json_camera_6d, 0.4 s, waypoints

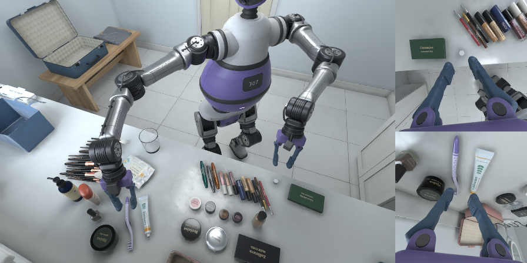R -237 242 680, 12 89 44, 99 -14 1, 32. L 313 114 754, -7 88 47, -97 -17 17, 32. Camera 771, -3 -62 -78
{"right": {"position": [-0.237, 0.242, 0.680], "rotation": [-0.070, -0.430, 0.900, 0.990, -0.143, 0.008], "gripper": 0.032}, "left": {"position": [0.313, 0.114, 0.754], "rotation": [-0.230, 0.440, -0.868, -0.971, -0.168, 0.172], "gripper": 0.032}}

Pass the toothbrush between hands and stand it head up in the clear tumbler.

{"right": {"position": [-0.264, 0.226, 0.687], "rotation": [0.135, -0.478, 0.868, 0.985, -0.031, -0.170], "gripper": 0.032}, "left": {"position": [0.316, 0.088, 0.746], "rotation": [-0.230, 0.443, -0.866, -0.971, -0.169, 0.171], "gripper": 0.032}}
